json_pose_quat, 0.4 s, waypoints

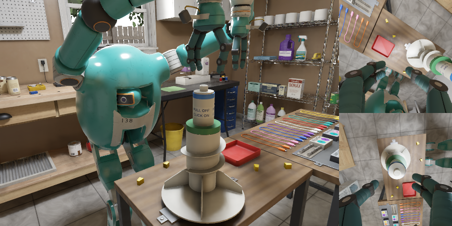R 558 17 403, -1 0 -100, -100 0 1, 72, tips 0 -45 146, 12 44 147, -12 44 147. L 482 225 388, -1 0 -100, 50 -87 0, 42, tips 0 30 145, 12 -29 146, -12 -29 146. Base. Camera 993 -394 459, -80 53 -29, 56 83 -3
{"right": {"position": [0.558, 0.017, 0.403], "rotation": [0.003, 0.706, -0.708, -0.003], "gripper": 0.072, "thumb": [0.000, -0.045, 0.146], "index": [0.012, 0.044, 0.147], "middle": [-0.012, 0.044, 0.147]}, "left": {"position": [0.482, 0.225, 0.388], "rotation": [0.000, 0.966, 0.259, -0.003], "gripper": 0.042, "thumb": [0.000, 0.030, 0.145], "index": [0.012, -0.029, 0.146], "middle": [-0.012, -0.029, 0.146]}, "base": [0.000, 0.000, 0.000]}

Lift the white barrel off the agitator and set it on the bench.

{"right": {"position": [0.554, 0.008, 0.332], "gripper": 0.071}, "left": {"position": [0.482, 0.224, 0.388]}}
